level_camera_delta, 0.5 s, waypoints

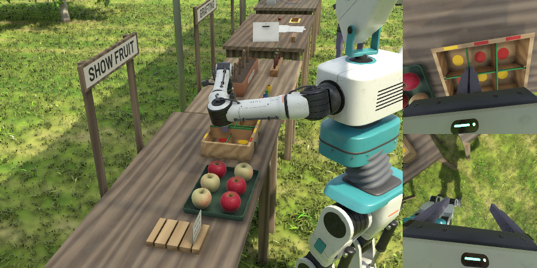R 624 599 1928, 0 100 0, 82 0 57, 128. L 64 837 1709, 0 100 0, 29 0 96, 3. Base. Camera 926, -2 45 89, 100 4 0

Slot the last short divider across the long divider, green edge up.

R500500500 L500534500500500500497
